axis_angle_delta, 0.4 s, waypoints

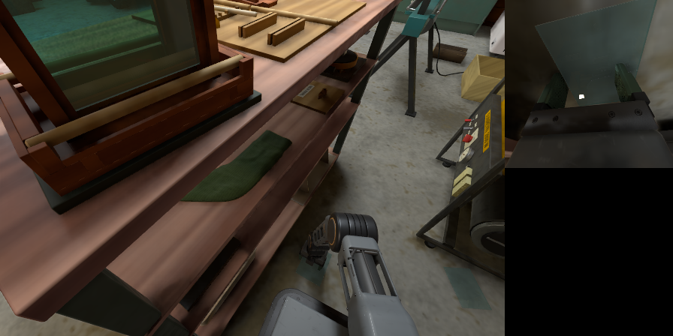R 462 152 14, 0 -3 -100, -7 -100 3, 78. Base. Head 28 48. Camera 9 204 1038, 59 31 -74, 47 -88 0

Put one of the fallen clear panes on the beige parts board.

position: -2.6 4.6 -0.3; rotation: 0.05 -0.01 -1.00 13.0; gripper: 7.8
base: 0.0 0.0 0.0
head: -0.1 0.0
